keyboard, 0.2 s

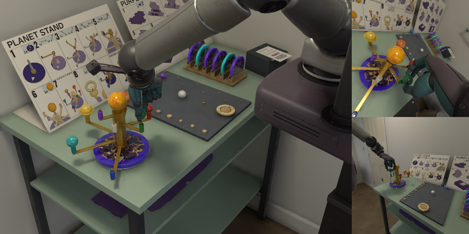R -89 595 906, 0 100 0, 6 0 100, 24, tips 15 26 125, 24 66 125, 6 65 125, -10 41 62, -22 40 57. Base. Camera 764, 0 56 83, 100 0 0

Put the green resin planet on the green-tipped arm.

> f8 x14
